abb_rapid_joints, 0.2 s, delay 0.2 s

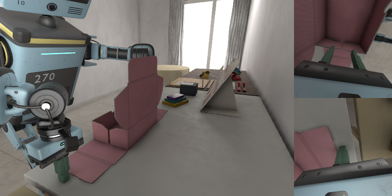R joints 111 53 -95 99 84 -80 49, 516 -301 12, -1 0 -100, -4 -100 0, 0. L joints 112 30 -85 97 84 -93 -26, 518 122 85, 0 0 -100, -100 4 0, 53. Torso joints 382. Base. Camera 865 -516 331, -43 86 -30, 90 44 0
T_ROB_R: MoveAbsJ [110.8,52.8,-95.1,98.7,83.7,-79.8,48.7], vmax, fine, tool0;
T_ROB_R: g_MoveTo 0.0;
T_ROB_L: MoveAbsJ [112.0,30.0,-84.6,97.0,84.4,-92.5,-25.6], vmax, fine, tool0;
T_ROB_L: g_MoveTo 52.6;
Set_torso [382.4];
Set_base [0.0,0.0,0.0];

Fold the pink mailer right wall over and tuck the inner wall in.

T_ROB_R: MoveAbsJ [110.7,50.2,-94.8,97.0,83.7,-80.1,48.7], vmax, fine, tool0;
T_ROB_L: MoveAbsJ [110.7,29.8,-85.6,96.5,83.6,-91.7,-25.8], vmax, fine, tool0;
T_ROB_L: g_MoveTo 54.7;
Set_base [0.0,0.1,0.0];
